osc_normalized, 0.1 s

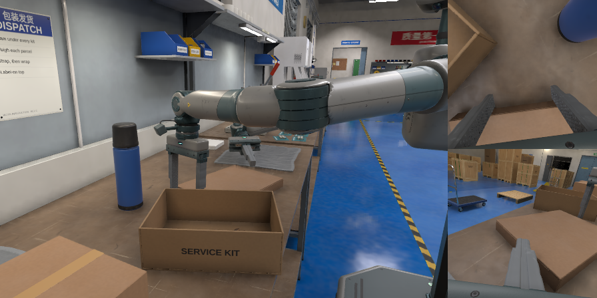R 620 116 50, -53 81 -26, 84 55 0, 0. L 710 444 36, 2 5 -100, 95 -30 0, 100. Camera 283 1140 383, 39 -88 -26, -91 -41 0

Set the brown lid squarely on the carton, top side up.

[0.008, 0.022, -0.024, 0.000, 0.000, 0.000, 1.00, -0.004, -0.024, -0.022, 0.000, 0.000, 0.000, -0.56]
